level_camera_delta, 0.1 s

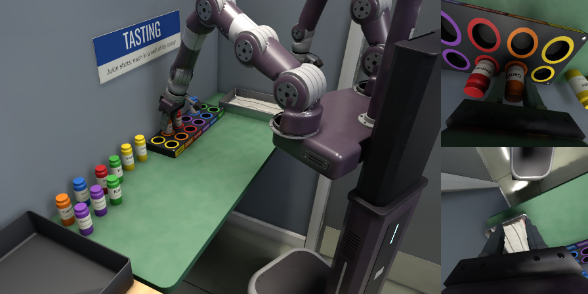R 296 556 1277, 0 100 0, -67 0 -74, 44. L -188 643 1150, -29 95 14, -46 -2 -89, 36. Base. Camera 706, 1 54 84, 100 -2 0

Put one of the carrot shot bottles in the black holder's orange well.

R500500500 L500502500500500500506 B500500500
